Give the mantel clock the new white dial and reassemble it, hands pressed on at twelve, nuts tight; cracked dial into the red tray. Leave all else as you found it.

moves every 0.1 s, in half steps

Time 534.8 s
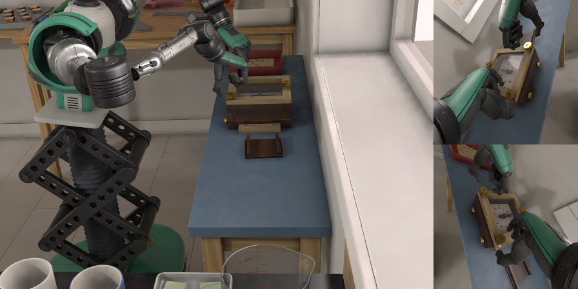C528 R500648602500600499578501562030t516512615i517570608m506544575r490540566l479539559e437601514 L504646642501600500434501575021t517478607i517426608m506457574r490460566l479461560e454587739

Rt500510488 Lt500492498i501509497m500500498r500500498l500500499
Rt501509495i500499500 Lt500502500i500503500m500499500r499500500l501500500
Rt500502500i500498499 L499500498t501500500i500504501m500500501r500500501
Rt501507498i502490496m500500498r500500498l500500499 Lt501500501i500501502m500500501r500500501
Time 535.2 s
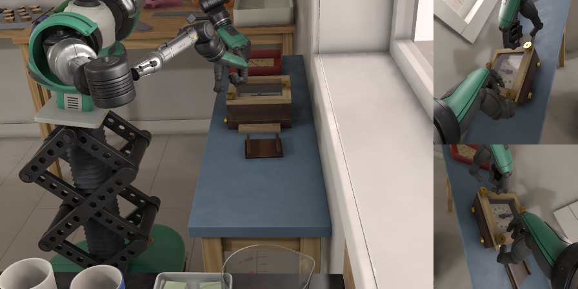C528 R500648602500600499578501562021t516520607i517569607m506544575r490540566l479539559e437601514 L504646642501600500434501575019t517477606i517430608m506456574r490460566l479461560e454587739

Rt500501499i500499500m500500499r500500499l500500501 Lt501491498i502510497m500500499r500500499l500500499
Rt501503499i500502501l500500501 Lt499501500i500501500m500500499r500500499
Ri499505502m500500501r500500501l500500501 Lt500501500m500500501r500499500l500500501
R500504500e504512499 L500504500m500500501r500500501l500500501e504512502
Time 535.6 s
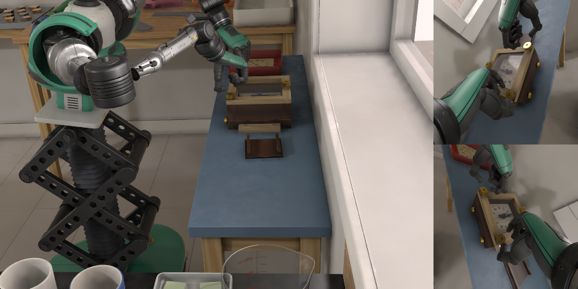C528 R500647602500600499578501562017t517524606i517569608m506544574r490540566l479539560e437601514 L504646642501600500434501575016t517475606i517432608m506456574r490460566l479461559e455587739

R501518502 L500518500
R500532500 L501530502
R500528500 L503526500
R497526500 L498526501
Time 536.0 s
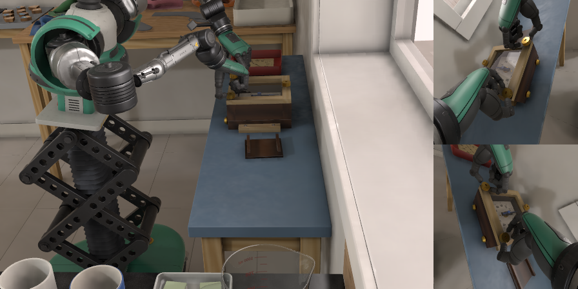C528 R500653602500600499578501562017t517524606i517569608m506544574r490540566l479539560e437605514 L504652642501600500434500575016t517475606i517431608m506456574r490460566l479461560e455591739

R498514501 L497514500
hold
hold
R508500488 L491500492
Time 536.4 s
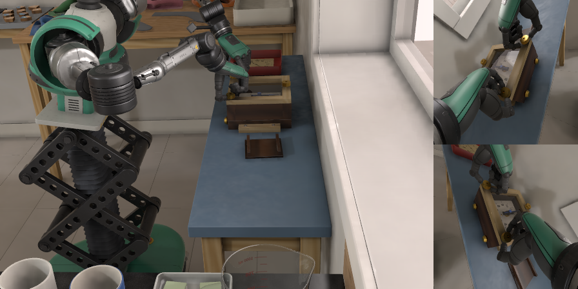C528 R500655602500600499578501562017t517524606i517569608m506544574r490540566l479539560e437605514 L504653642501600500434501575016t517475606i517431608m506456574r490460566l479461560e456591739

R517498483 L485500482
R530498493 L497498469
R535500510 L513498466
R506500516 L516500497
